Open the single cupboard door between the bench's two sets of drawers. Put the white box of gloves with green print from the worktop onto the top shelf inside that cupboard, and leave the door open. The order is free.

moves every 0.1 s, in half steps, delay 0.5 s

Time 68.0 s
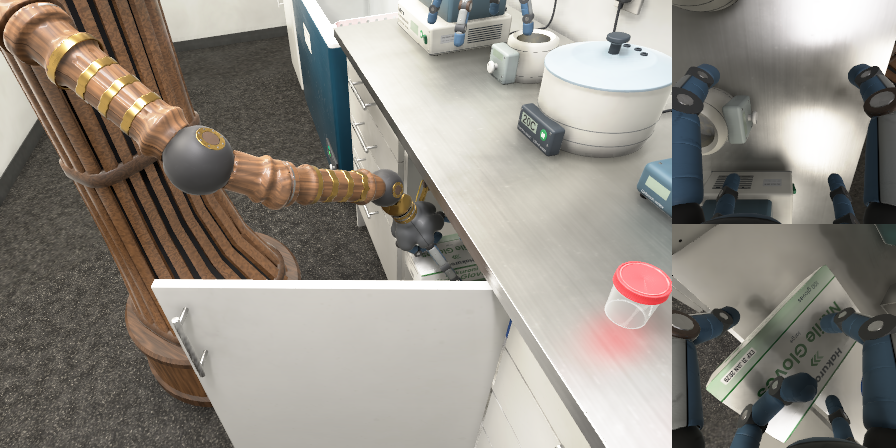C541 R547708456549586513526500403168t500417679i572500679m500604679r524499618e435593401 L572587517500600500445500416195t500610679i610500679m500390679r390500679e487528457

R482508496508502473500
R490506497505502478500e441552517
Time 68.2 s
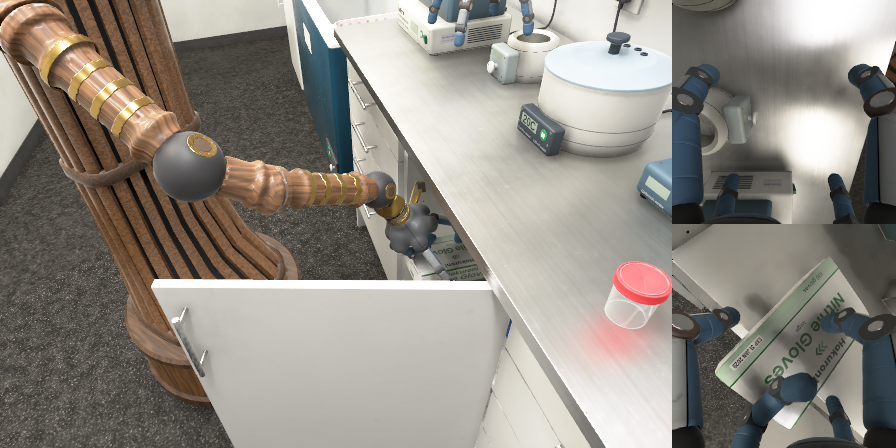C541 R543708454552584514525500403168t500417679i572500679m500605679r524499618e430596396 L572587517500600500445500416195t500610679i610500679m500390679r390500679e488528457

R508504501502502486500e483526522
R528502506
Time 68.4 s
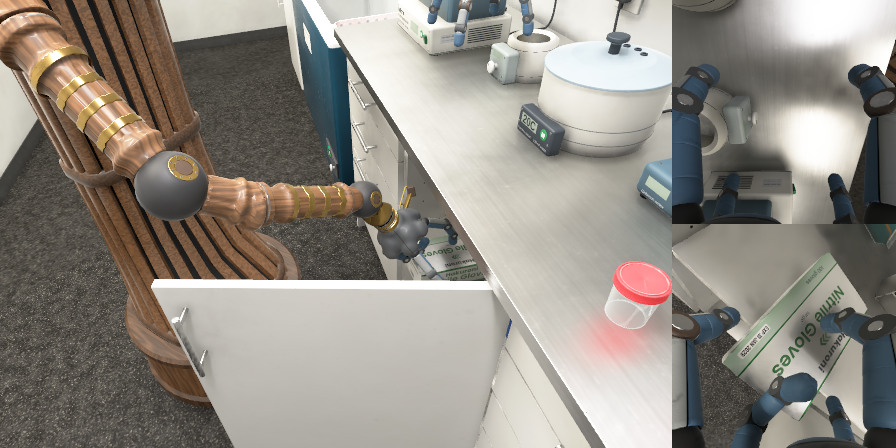C541 R541708453558580515525500403168t500417679i572500679m500605679r524499618e425599394 L572587516500600500445500416195t500610679i610500679m500390679r390500679e488528457

R545498510
R553498511r501499499
